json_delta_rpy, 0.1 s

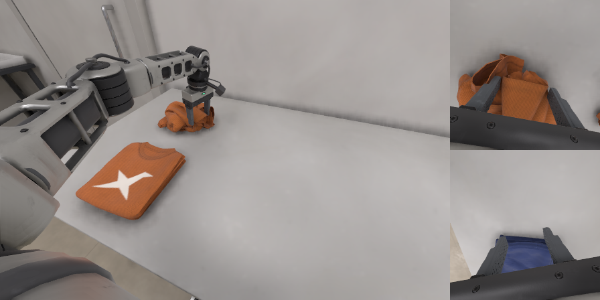R 451 -372 1042, 0 0 -100, 99 14 0, 59. L 609 337 856, 3 10 -99, -97 25 0, 78. Base. Head 22 42. Camera 118 31 1196, 69 28 -67, 37 -93 0

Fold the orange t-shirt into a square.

{"left": {"position": {"x": -0.1, "y": 0.2, "z": -2.4}}}
